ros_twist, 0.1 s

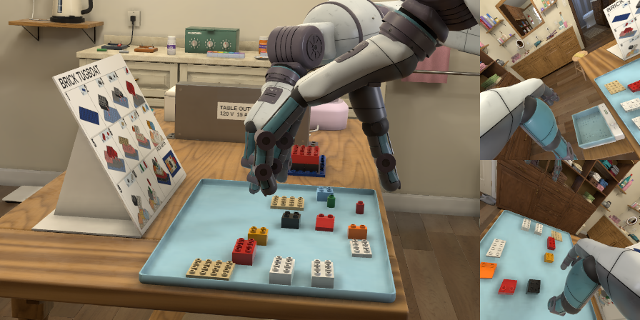R 753 91 89, 0 0 -100, 30 95 0, 47, tips 21 12 153, 21 104 155, 9 55 93. L 582 542 215, 0 0 -100, -94 -33 0, 119, tips 22 14 152, 30 -130 154, 6 -130 154. Base. Camera 458 1436 438, 24 -94 -23, -97 -26 4

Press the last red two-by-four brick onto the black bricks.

right_twist: {linear: {x: -0.004, y: 0.231, z: -0.024}, angular: {x: 0.01, y: 0.00, z: 0.57}}
right_gripper: {position: 0.047}
right_thumb: {thumb_x: 0.000, thumb_y: 0.000, thumb_z: 0.000}
right_index: {index_x: 0.000, index_y: 0.000, index_z: 0.000}
right_middle: {middle_x: 0.000, middle_y: 0.000, middle_z: 0.000}
left_twist: {linear: {x: 0.000, y: 0.000, z: 0.000}, angular: {x: 0.00, y: 0.00, z: 0.00}}
left_gripper: {position: 0.119}
left_thumb: {thumb_x: 0.000, thumb_y: 0.000, thumb_z: 0.000}
left_index: {index_x: 0.000, index_y: 0.000, index_z: 0.000}
left_middle: {middle_x: 0.000, middle_y: 0.000, middle_z: 0.000}
cmd_vel: {linear: {x: 0.000, y: 0.000}, angular: {z: 0.00}}
